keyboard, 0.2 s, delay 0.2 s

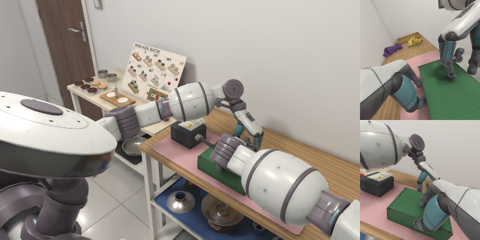R 152 660 757, -17 93 33, 67 -14 73, 21, tips 21 30 153, 22 88 154, 9 55 92. L 247 694 854, -14 97 -21, -79 2 61, 16, tips 22 -33 153, 23 -84 155, 9 -54 93. Base. Camera 750, -1 53 85, 100 1 0

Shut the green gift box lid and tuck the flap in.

R> f1 z4 thumb 0 -4 1 index -1 4 1 middle 0 0 2 L> x1
